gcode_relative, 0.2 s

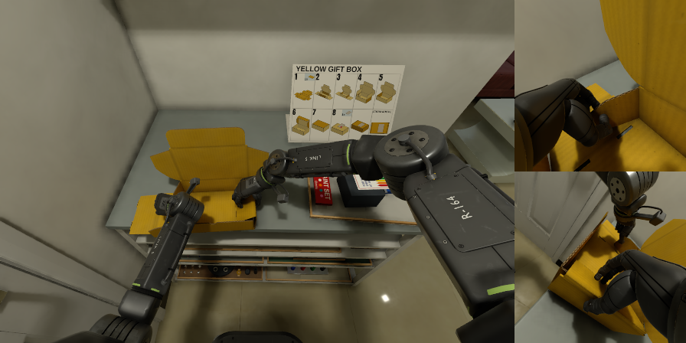R 506 30 824, 0 2 -100, -4 100 2, 37, tips 13 12 106, 18 60 106, 3 64 107, -11 55 100, -23 65 92. L 533 276 794, 46 1 -89, -16 -98 -9, 0, tips 17 -31 91, 16 -42 92, 6 -38 53, -9 -36 47, -18 -35 42. Base. Camera 129 0 1454, 63 0 -78, 0 -100 0

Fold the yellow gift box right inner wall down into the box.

T1 G91 G1 X-0.2 Y0.2 Z-2.6 A0.0 B0.0 C0.0 S22.4
T2 G91 G1 X0.3 Y0.0 Z0.2 A0.0 B0.0 C0.0 S0.4
